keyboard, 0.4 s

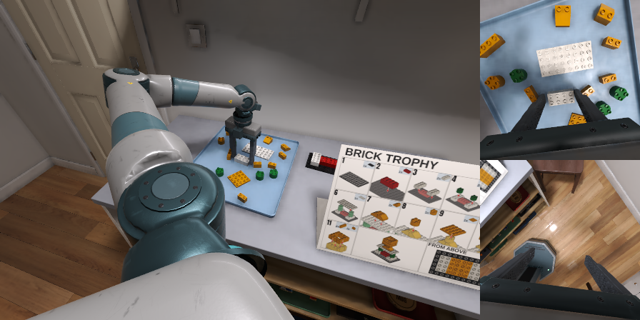R 465 345 -197, 0 100 0, 38 0 -93, 128. L 10 568 664, 0 100 0, 86 0 -52, 74. Base. Head 68 41. Camera 591, 0 66 75, 100 0 0

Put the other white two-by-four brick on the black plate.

L> x22
